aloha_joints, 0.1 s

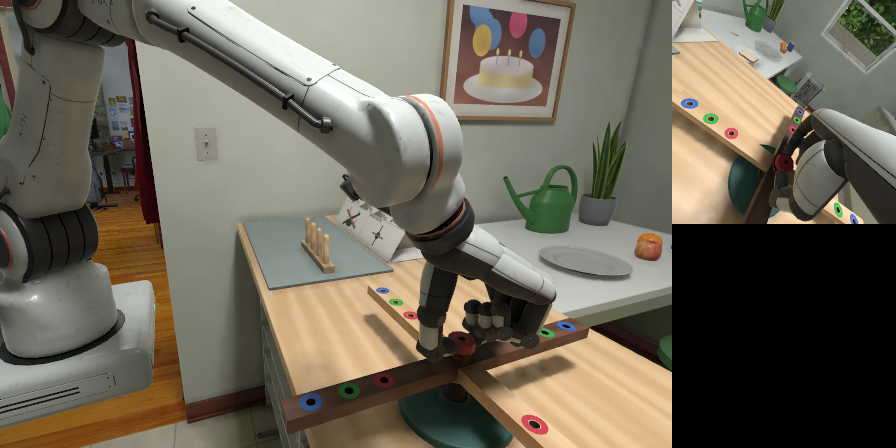R joints 49 23 96 28 50 -87, 558 -395 88, 0 1 -100, 100 -2 0, 12, tips 24 42 154, 25 90 156, 9 61 97, -14 57 86, -30 57 78. Torso joints 471. Base. Camera 247 -666 367, 42 86 -28, 90 -43 1
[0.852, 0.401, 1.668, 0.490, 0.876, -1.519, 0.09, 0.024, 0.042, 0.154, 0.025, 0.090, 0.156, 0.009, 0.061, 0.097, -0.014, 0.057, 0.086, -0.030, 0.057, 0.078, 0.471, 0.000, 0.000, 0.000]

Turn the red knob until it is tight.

[0.810, 0.327, 1.774, 0.475, 0.649, -1.193, 0.00, 0.025, 0.047, 0.152, 0.025, 0.085, 0.154, 0.009, 0.061, 0.093, -0.014, 0.058, 0.082, -0.030, 0.058, 0.076, 0.471, 0.000, 0.000, 0.000]
